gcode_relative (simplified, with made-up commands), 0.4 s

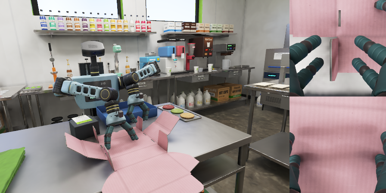R 679 -22 23, 45 5 -89, 12 -99 0, 112, tips 19 -66 131, 19 66 131, -19 66 131, -19 -66 131. L 569 117 63, 37 1 -93, 4 -100 0, 44, tips 19 30 131, 19 -30 131, -19 -29 131, -19 30 131. Base. Camera 1343 -209 390, -88 41 -24, 43 90 -5

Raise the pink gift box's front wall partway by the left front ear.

T1 M100 (ring) 0.0 1.1 0.5
T2 G91 G1 X0.0 Y0.0 Z0.0 A0.0 B0.0 C0.0 S49.8
T2 M100 (thumb) 0.0 1.9 0.2
T2 M100 (index) 0.0 -3.7 0.2
T2 M100 (middle) 0.0 15.0 -2.6
T2 M100 (ring) 0.0 -10.1 0.6
